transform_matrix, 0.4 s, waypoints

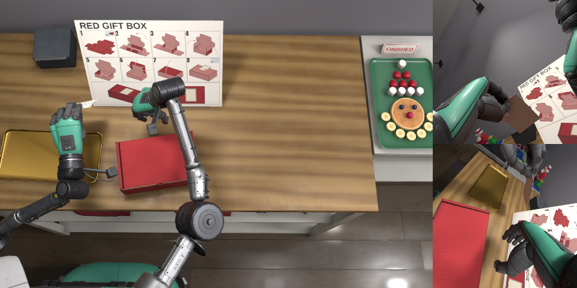R 601 -229 1007, -4 -20 -98, 26 94 -21, 50, tips 15 14 124, 21 79 125, 4 79 125, -13 80 121, -27 82 109. L 590 -36 1096, 86 11 -50, -50 -7 -87, 0, tips 16 -44 122, 21 -53 125, 6 -52 125, -12 -44 120, -27 -50 109. Base. Camera 148 -409 2164, 31 0 -95, 1 -100 0
right matrix: -0.964 0.263 -0.040 0.601 0.266 0.942 -0.203 -0.229 -0.016 -0.206 -0.978 1.007; gripper: 0.050; thumb: 0.015 0.014 0.124; index: 0.021 0.079 0.125; middle: 0.004 0.079 0.125; ring: -0.013 0.080 0.121; little: -0.027 0.082 0.109
left matrix: 0.131 -0.497 0.858 0.590 -0.991 -0.066 0.113 -0.036 0.000 -0.865 -0.502 1.096; gripper: 0.000; thumb: 0.016 -0.044 0.122; index: 0.021 -0.053 0.125; middle: 0.006 -0.052 0.125; ring: -0.012 -0.044 0.120; little: -0.027 -0.050 0.109
base: 0.000 0.000 0.000

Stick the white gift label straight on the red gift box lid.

right matrix: -0.964 0.262 -0.038 0.601 0.265 0.943 -0.201 -0.229 -0.017 -0.204 -0.979 1.007; gripper: 0.051; index: 0.021 0.080 0.125; middle: 0.004 0.080 0.126; ring: -0.013 0.079 0.121
left matrix: 0.151 -0.498 0.854 0.531 -0.988 -0.081 0.128 -0.107 0.005 -0.863 -0.505 1.104; thumb: 0.019 -0.072 0.106; index: 0.019 -0.029 0.112; middle: 0.005 -0.037 0.115; little: -0.028 -0.050 0.109
